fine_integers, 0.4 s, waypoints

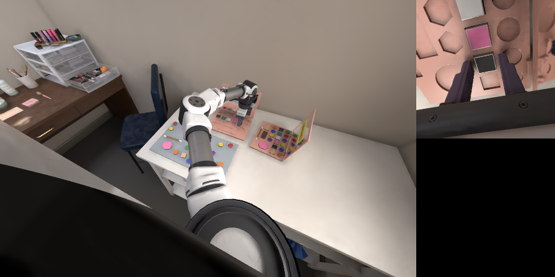R 867 113 26, 0 0 -100, 100 -1 0, 35. Base. Camera 238 32 621, 56 27 -78, 43 -90 0
86685,11318,2602,22242,22127,-6,3531,0,0,0

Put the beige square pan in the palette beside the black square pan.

86597,11381,4006,22248,22133,-7,3031,-20,24,1
